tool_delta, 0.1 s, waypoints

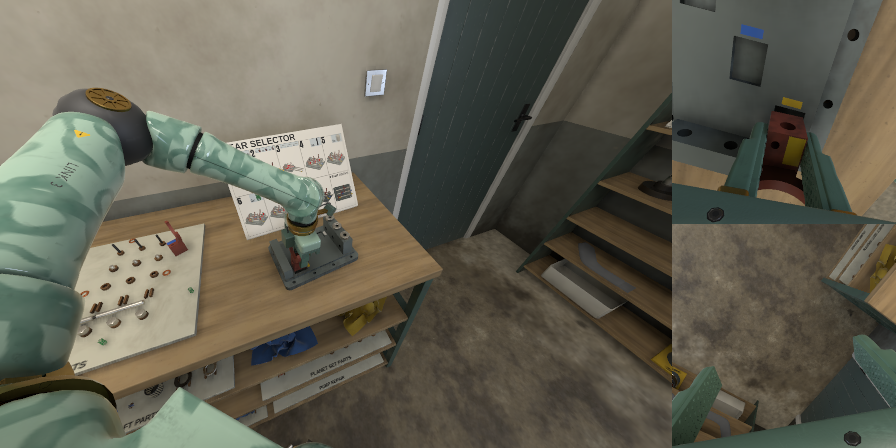R 509 46 210, 0 100 0, -93 0 36, 110. L -95 466 389, -14 99 5, 48 11 -87, 28. Base. Camera 527, 0 66 75, 100 0 0

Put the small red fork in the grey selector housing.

R500500500500500500500 L499500506500500499472 B500500499
